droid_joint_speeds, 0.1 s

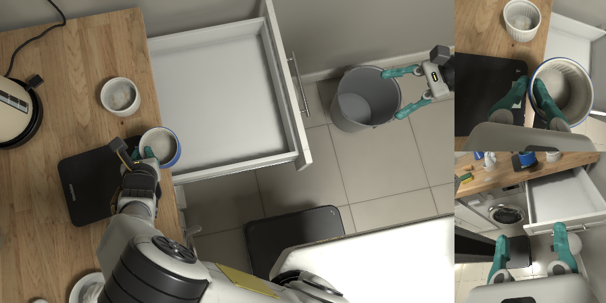R joints 25 32 11 117 -127 -65 -147, 408 -112 1109, -3 83 -56, 100 5 2, 72. L joints 59 43 12 121 -66 -26 -163, 415 418 999, 67 -1 -75, -1 -100 0, 4. Torso joints 808. Camera 221 272 1842, 19 -4 -98, -20 -98 0

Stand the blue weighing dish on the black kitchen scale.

[0.00, -0.02, 0.00, 0.00, 0.00, -0.01, 0.02, 0.00, 0.27, -0.06, -0.10, -0.20, 0.06, 0.12, 0.30, 1.00, -0.008]
